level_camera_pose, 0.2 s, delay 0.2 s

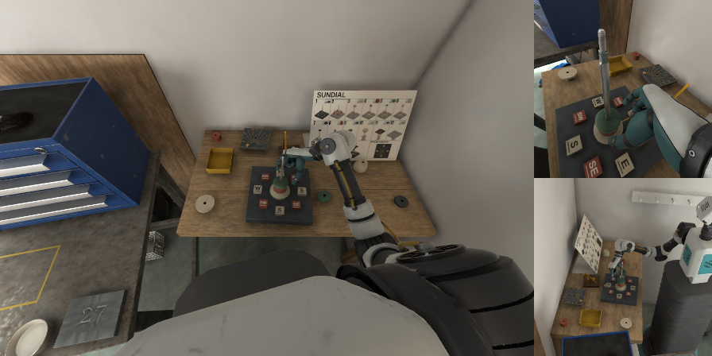R 70 555 401, -36 87 -33, -66 2 75, 48, tips 15 3 125, 15 88 125, 7 44 69, -10 40 59, -22 40 54. Base. Camera 679, 0 82 57, 100 0 0
R517639350464587467434502575048t500500500i500500500m500500500r500500500l500500500 B500500500

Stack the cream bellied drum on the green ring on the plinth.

R538635367449585484472501596046t499502500m500499504r500500504l501499505
